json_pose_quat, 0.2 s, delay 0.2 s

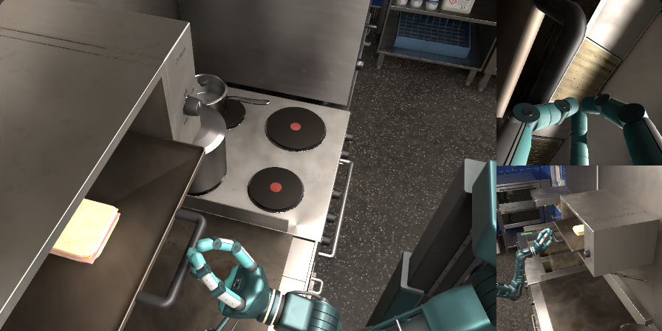R 233 -518 1536, 0 -64 77, 1 77 64, 6, tips 0 -10 151, 10 6 152, -10 6 152. Camera 554 -345 2187, -61 -18 -77, -29 96 0
{"arm": {"position": [0.233, -0.518, 1.536], "rotation": [0.940, 0.340, -0.001, -0.003], "gripper": 0.006, "thumb": [0.000, -0.010, 0.151], "index": [0.010, 0.006, 0.152], "middle": [-0.010, 0.006, 0.152]}}

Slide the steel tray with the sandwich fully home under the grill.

{"arm": {"position": [0.233, -0.569, 1.535], "rotation": [0.940, 0.340, 0.000, -0.003], "gripper": 0.009, "thumb": [0.000, -0.014, 0.153]}}
